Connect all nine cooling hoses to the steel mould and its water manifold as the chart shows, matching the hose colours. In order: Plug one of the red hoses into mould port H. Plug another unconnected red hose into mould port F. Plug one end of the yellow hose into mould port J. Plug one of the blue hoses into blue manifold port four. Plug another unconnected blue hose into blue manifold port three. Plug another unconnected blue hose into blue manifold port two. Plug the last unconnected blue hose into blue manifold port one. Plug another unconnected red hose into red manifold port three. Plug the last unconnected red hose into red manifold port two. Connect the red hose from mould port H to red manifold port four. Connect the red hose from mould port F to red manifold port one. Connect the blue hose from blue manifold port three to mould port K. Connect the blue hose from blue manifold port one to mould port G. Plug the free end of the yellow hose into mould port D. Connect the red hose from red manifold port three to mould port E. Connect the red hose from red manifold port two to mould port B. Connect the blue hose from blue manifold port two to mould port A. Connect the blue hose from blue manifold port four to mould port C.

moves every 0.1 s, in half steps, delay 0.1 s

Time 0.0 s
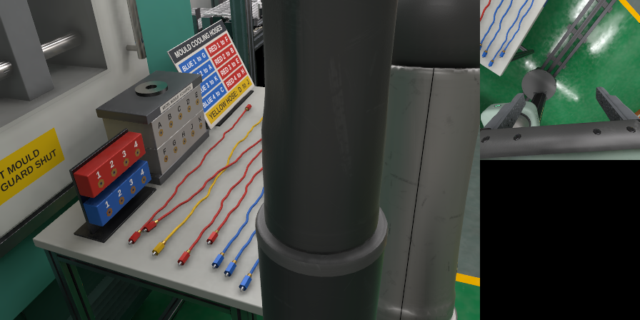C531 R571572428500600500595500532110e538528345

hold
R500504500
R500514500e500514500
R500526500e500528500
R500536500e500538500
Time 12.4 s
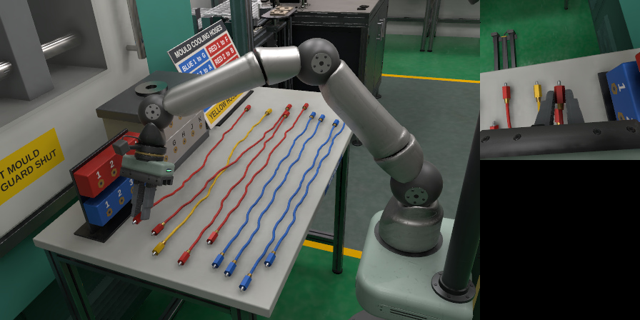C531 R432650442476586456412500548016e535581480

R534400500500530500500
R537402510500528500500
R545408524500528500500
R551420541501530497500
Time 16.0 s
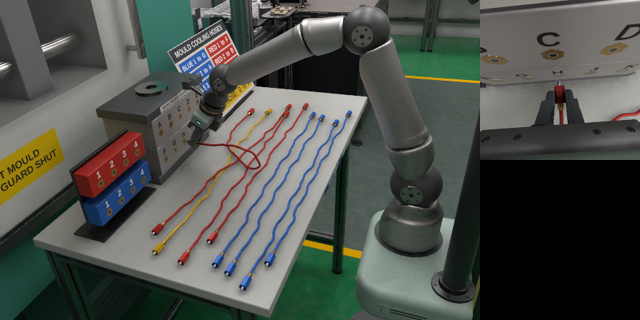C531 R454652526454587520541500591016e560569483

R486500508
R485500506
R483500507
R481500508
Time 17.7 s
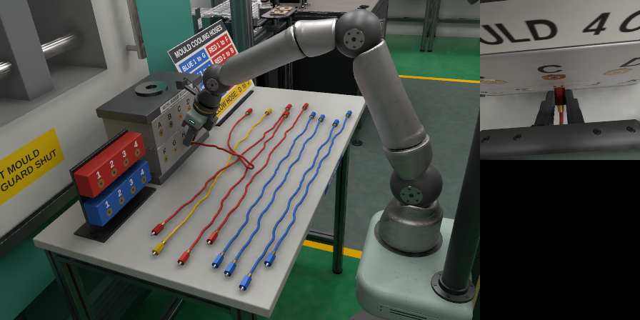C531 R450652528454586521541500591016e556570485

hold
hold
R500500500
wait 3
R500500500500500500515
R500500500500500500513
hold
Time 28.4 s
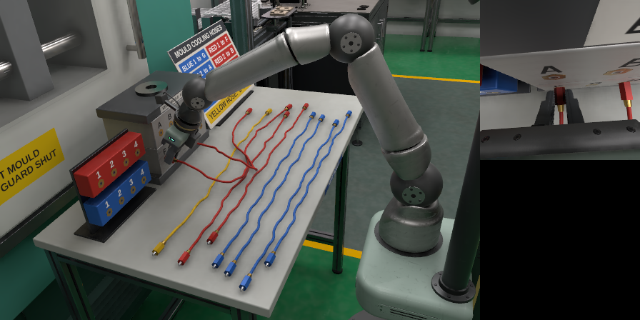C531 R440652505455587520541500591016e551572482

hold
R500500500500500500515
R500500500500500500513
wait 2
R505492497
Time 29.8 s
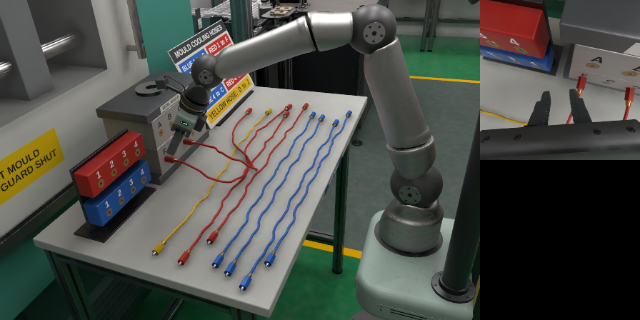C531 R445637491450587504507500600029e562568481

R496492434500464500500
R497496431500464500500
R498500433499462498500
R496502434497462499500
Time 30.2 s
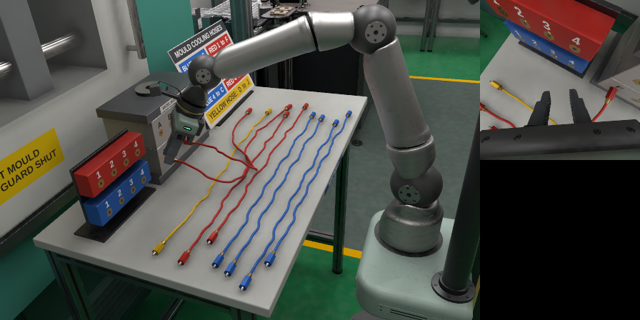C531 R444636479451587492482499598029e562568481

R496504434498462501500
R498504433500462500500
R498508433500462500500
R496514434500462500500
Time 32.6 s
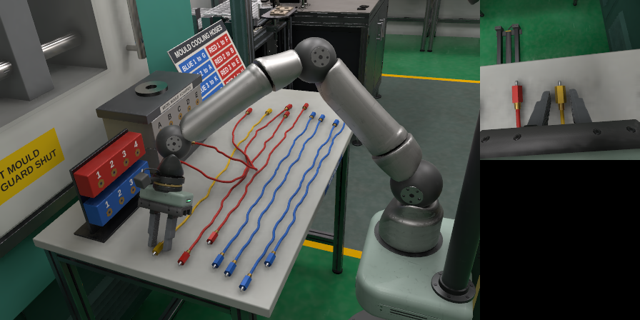C531 R441665433478587455410500543029e534585490

hold
R501498502500500500471
hold
R500500500
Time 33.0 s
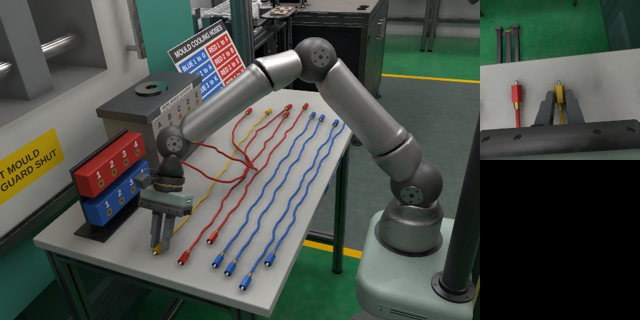C531 R441665433478587455410500543016e534585490

hold
R500496500
R500476500500502500500
R500450500500506500500
R502424504500514500500
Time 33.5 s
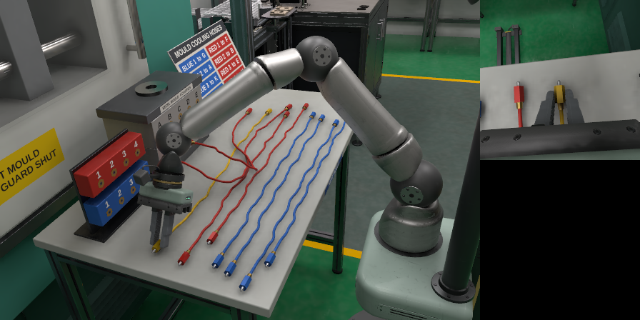C531 R441662433478587455410500544016e535584490

R501408506500520500500
R503398510500522500500
R504396512499524498500
R504394512500526500500
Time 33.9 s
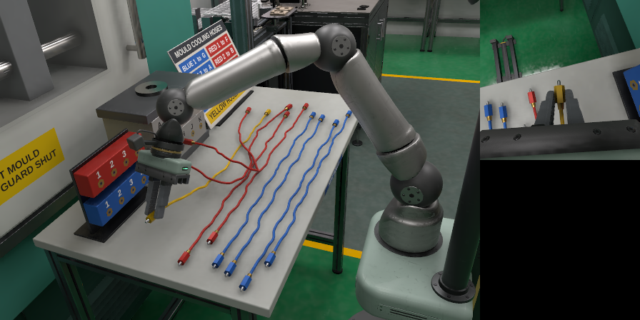C531 R442641434471587459418500558016e543577485

R505396513500524500500
R511398521500524500500
R517402532500526500500
R529412546500526500500
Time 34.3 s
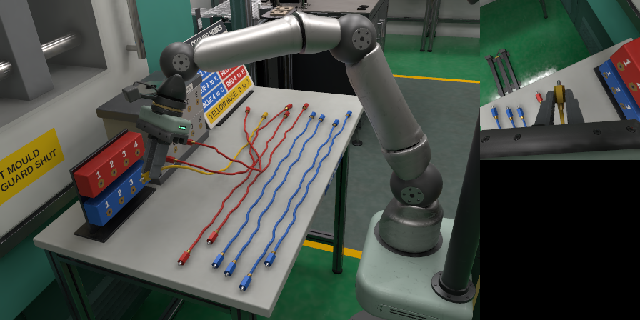C531 R443621438465587464429500571016e552571480

R538426562500524500500
R544444574500524500500
R551462582501524497500
R556478588501526497500
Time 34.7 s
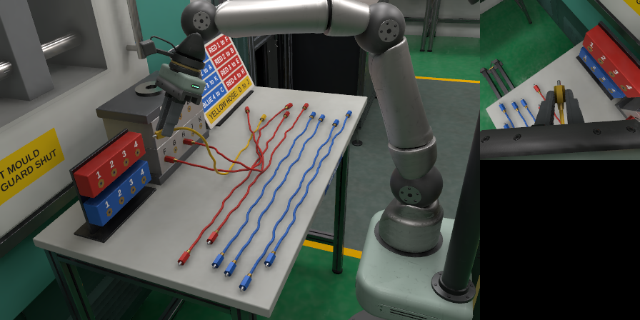C531 R453603453457586473446500584016e565566476

R559486589500526500500
R560490590500524500500
R558492591502524499500
R558494591502526499500
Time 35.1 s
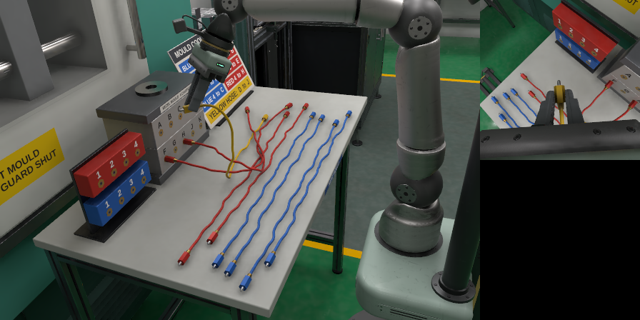C531 R466600473453586481463500593016e580563470

R558496591500526500500
R555508593499526498500
R547522593501526497500
R539538590502524499500
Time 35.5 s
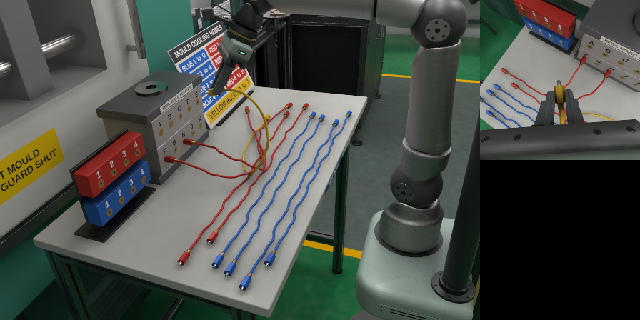C531 R478600493451586491483501598016e589562463

R532556585502524499500
R522572575500526500500
R512584564500526500500
R502590555502526499500
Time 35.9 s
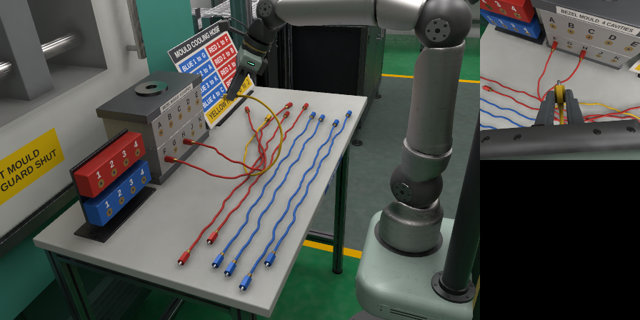C531 R484614511450586500502501600016e590562462

R496594552502526499500
R492594549500524500500
R485592549500524500500
R466582550500526500500
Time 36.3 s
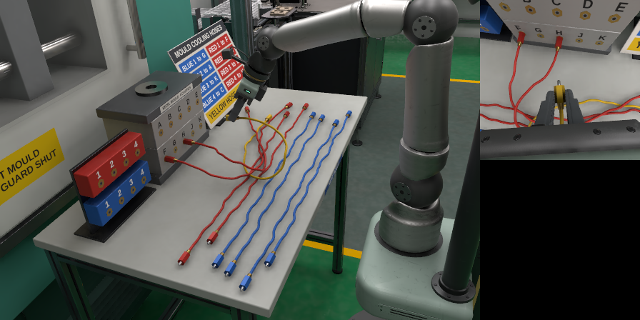C531 R483635522451587510521500598016e586562468

R444570548500526500500
R431554544500524500500e441518572
R429538533503518501500e441522563
R440524528503512501500
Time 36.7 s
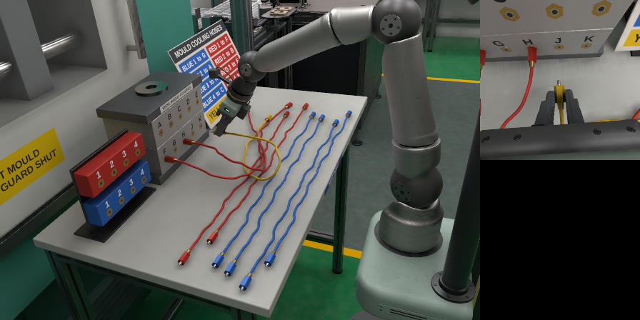C531 R473648532454587518537501593016e575565482

R455516517
R475506509
hold
hold
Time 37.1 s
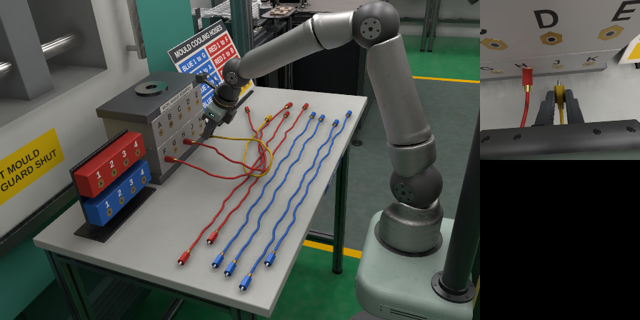C531 R463652536455587521542500591016e567568489

hold
R490500503
R481500508
R478502510
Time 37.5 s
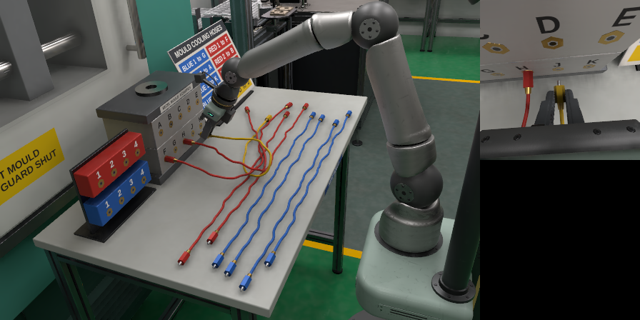C531 R462652536455587521542500591016e566568490

R482500509
R486500508
R485498506
R485500506
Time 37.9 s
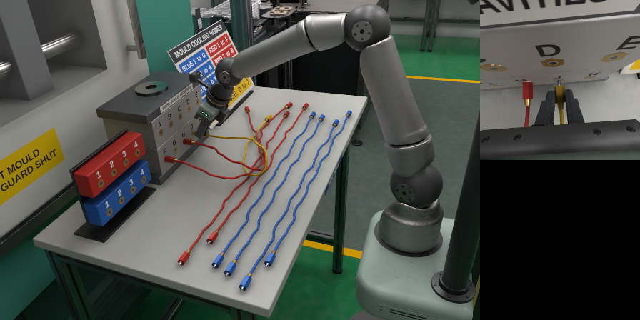C531 R458652538455587521542500591016e563570492

R483500507
R481500508
R480500509
R481500508
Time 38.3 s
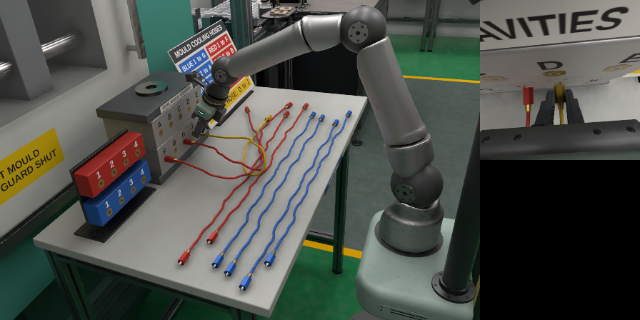C531 R456652539456587521542500591016e561571494

R483500507
R487500505
R491500505
R495500503
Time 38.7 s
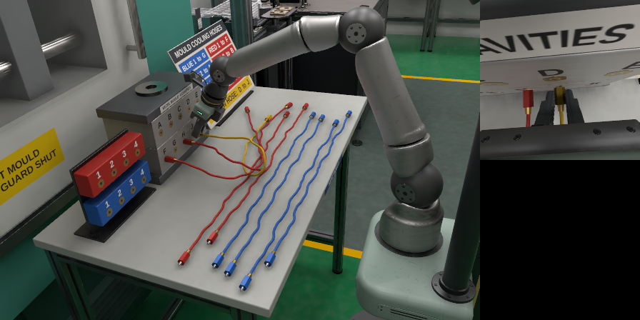C531 R455652539456588520542500591016e560572494

R498500501
R502500499
R504500498
hold
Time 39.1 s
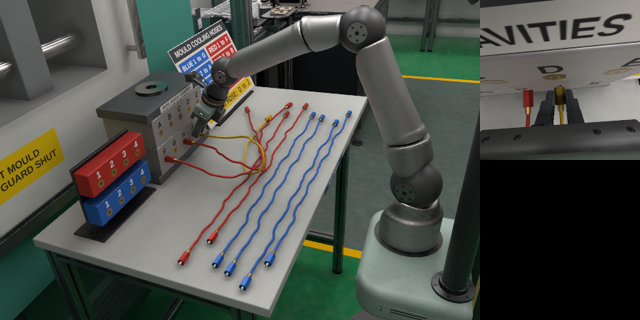C531 R455652539455587521542500591016e561571494

hold
R500500500500500500500
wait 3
R500500500500500500514
hold
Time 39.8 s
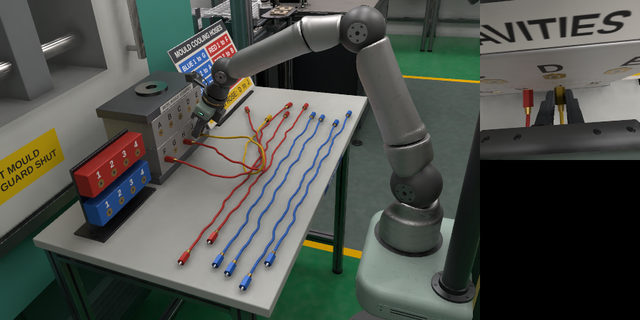C531 R455652539455587521542500591018e561571494

hold
hold
R505492497500498500500
R518470491500496500500
R528450480500490500500
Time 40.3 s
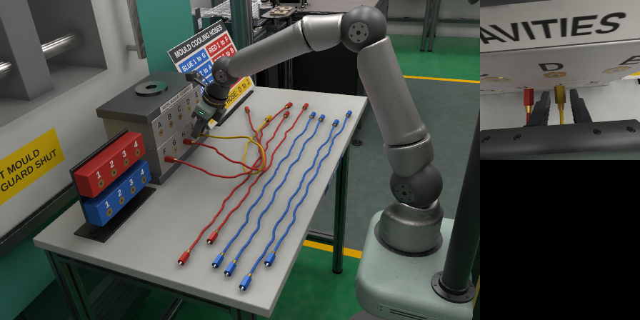C531 R456651539454587521541500591030e561571493

R533438460500478500500
R536440440498468501500
R536456419499464498500
R535476409499464498500
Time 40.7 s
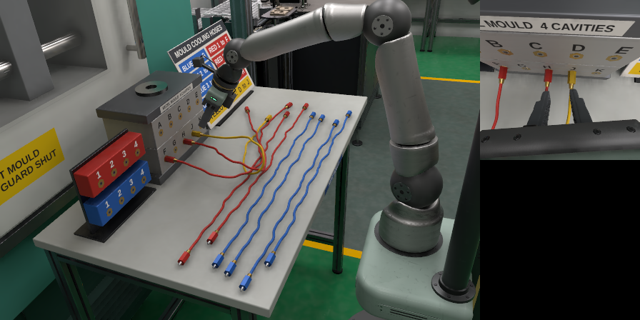C531 R463639531451586514527500596030e571566487

R534488402500464500500
R536496401500464500500
R535500400499464498500
R536500401497464499500
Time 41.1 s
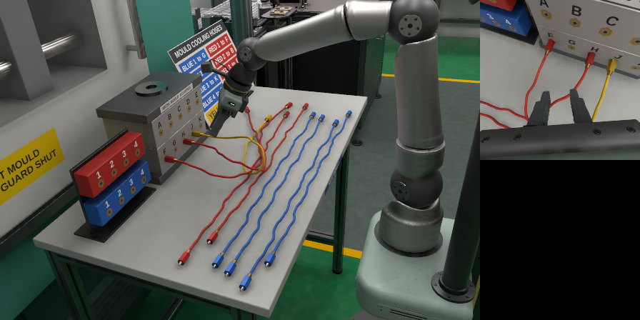C531 R471636510450586500499499600030e580563474

R536500399498464501500
R537500400500464500500
R536500401499464498500
R536500401499464498500
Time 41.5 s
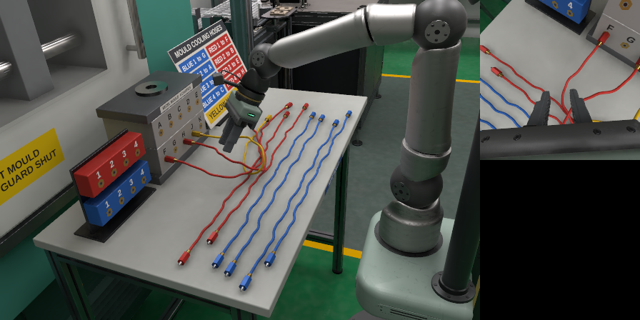C531 R479636488451586487472499596030e588562462

R536500401499464498500
R537500400499464498500
R537502403500466500500
R537504403500466500500
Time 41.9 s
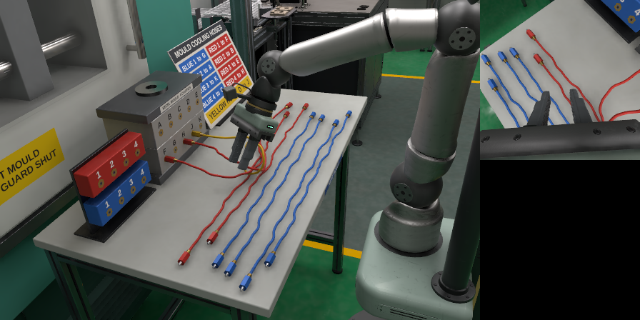C531 R488636463458587473445500583030e595563454

R537508403499464498500e523504479
R535514404497464499500
R536526406498464501500
R534538411500464500500
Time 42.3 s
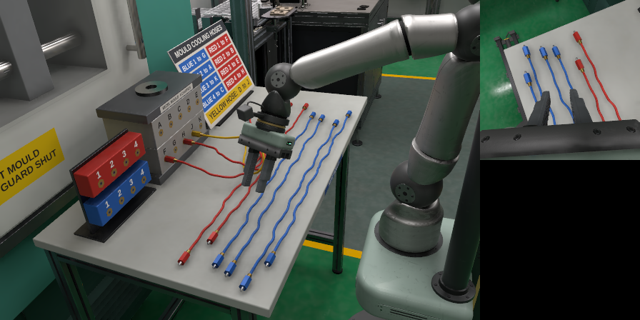C531 R495637444466587464427500568030e601564449

R530550420500466500500
R524552435499470498500
R519542451499476498500
R513528470500484500500
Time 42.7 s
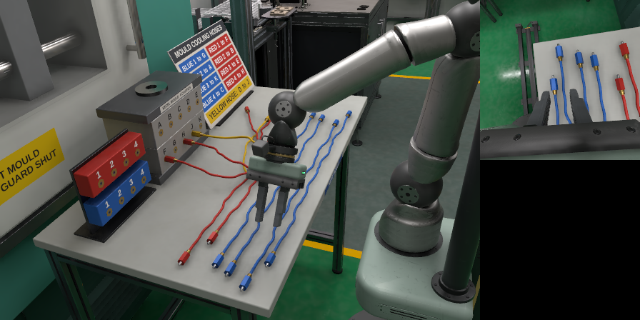C531 R502649425478587456411500545030e599563453

R507512487
R501502497
hold
hold
R497518490500502500497
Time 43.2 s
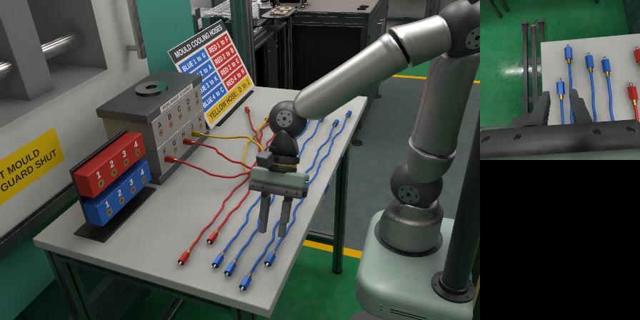C531 R503651422480587455409500541030e597563454

R497536481500502500495
R498542483500502500500
R499538489
R497532495500502500500
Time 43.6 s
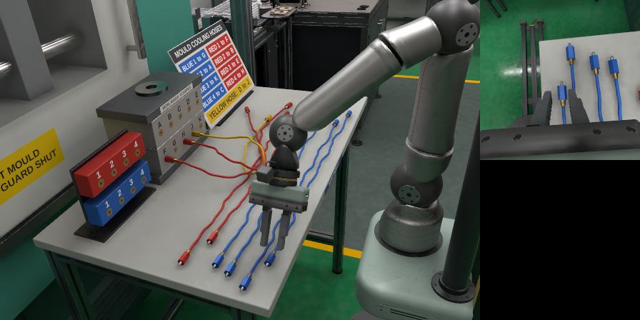C531 R502659419479587455409500542025e593562457

R499524498
R502522499
R500520500
R500512500
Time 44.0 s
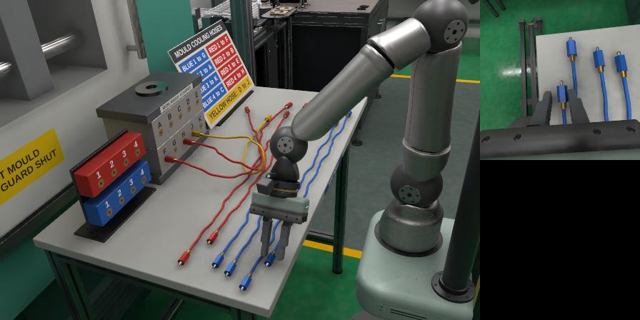C531 R502664419479587455409500543025e588562460

hold
hold
R500502500
R502500499
R505500497
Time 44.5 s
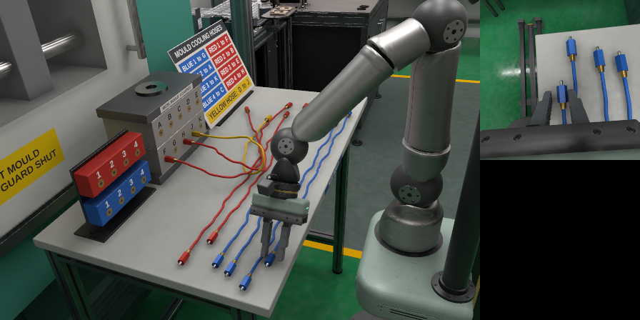C531 R502664419478587455410499543025e588562461

R508502498
R506504499
R502506499
hold
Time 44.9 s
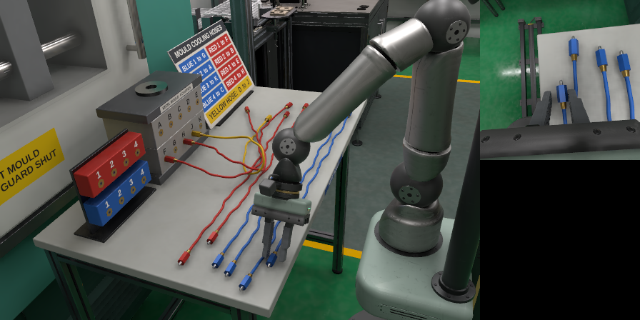C531 R503664418478587455410499543025e589562460

hold
R502500499499500498500
R502494499
hold
R500498500500500500495
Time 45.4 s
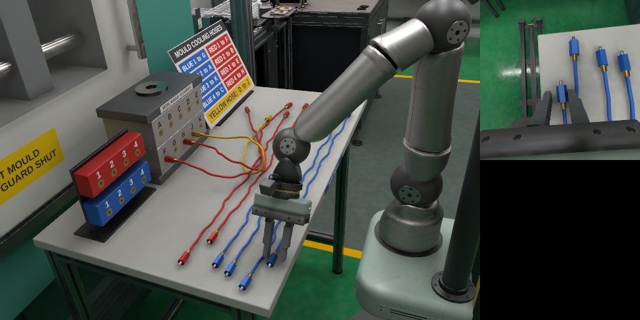C531 R503664418479587455410500543025e589562460

R502500499
R505500497
hold
R502502499
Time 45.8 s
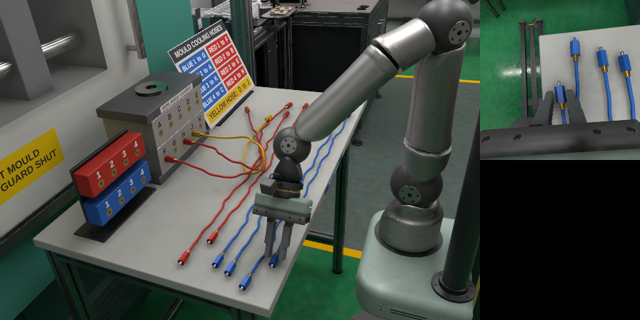C531 R504664418479587455410500543020e590562459

R500504500
R500506500
R500506500
R500504500
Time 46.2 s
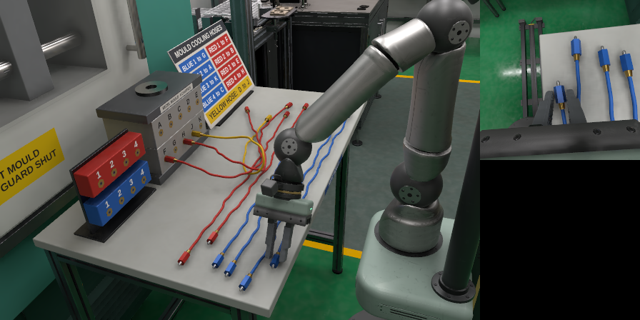C531 R504664418479587455410500543020e589562459

hold
hold
R500500500500500500480
hold
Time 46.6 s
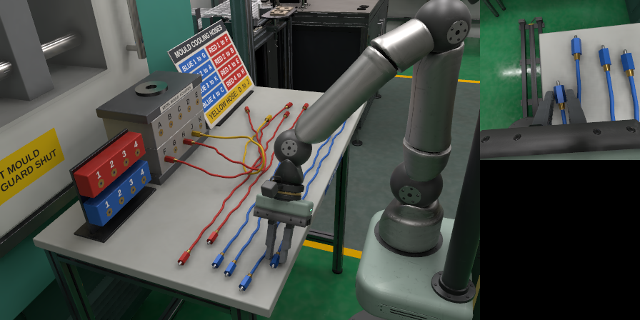C531 R504665418479587455410500543020e589562460

hold
hold
R498498501
R494480506500504500500
R488460511500510500500
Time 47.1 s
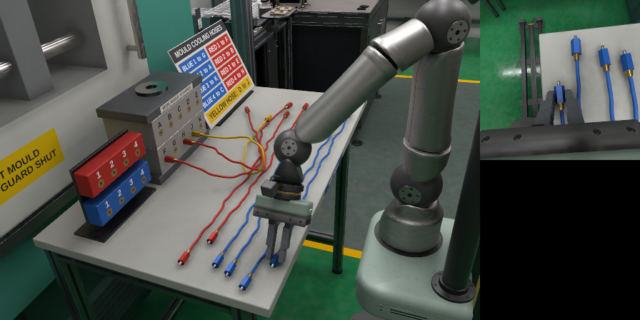C531 R504664418479587455410500543016e589562460

R483446516500522500500e544504463
R476442522500532500500e544508458
R466450530500534500500e526506472
R456462540500536500500
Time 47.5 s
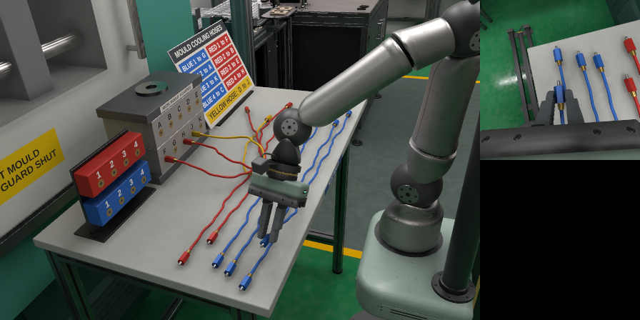C531 R499653422470587460419500559016e597563453

R448478546500536500500
R447490549500536500500
R446496552500536500500
R446498552501538502500
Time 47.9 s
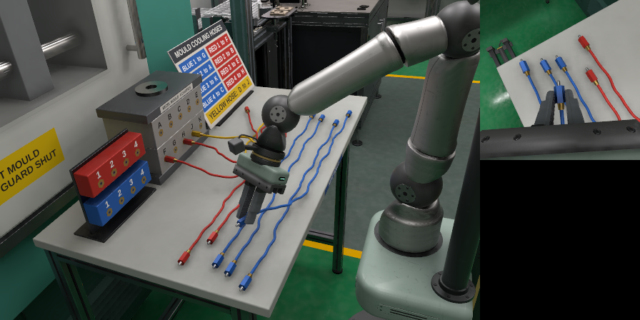C531 R489648431462587468436500577016e595563453

R445500550501538502500
R445502550500536500500
R446500552500536500500
R446500552500536500500
